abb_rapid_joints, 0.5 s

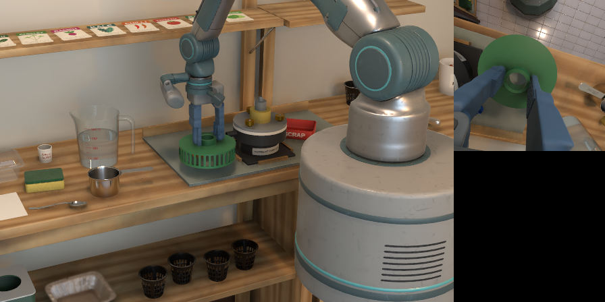R joints -32 55 94 0 31 15, 527 309 103, 0 0 -100, -30 95 0, 45. Torso joints 326. Base. Camera -1252 515 867, 90 -14 -41, -15 -99 2
MoveAbsJ [-31.8,54.8,94.3,-0.1,30.7,14.5], vmax, fine, tool0;
g_MoveTo 44.7;
Set_torso [326.4];
Set_base [0.0,0.0,0.0];

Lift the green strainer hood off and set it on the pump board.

MoveAbsJ [-31.9,59.4,92.7,0.1,27.3,14.4], vmax, fine, tool0;
g_MoveTo 34.6;
Set_base [-0.2,0.0,0.0];
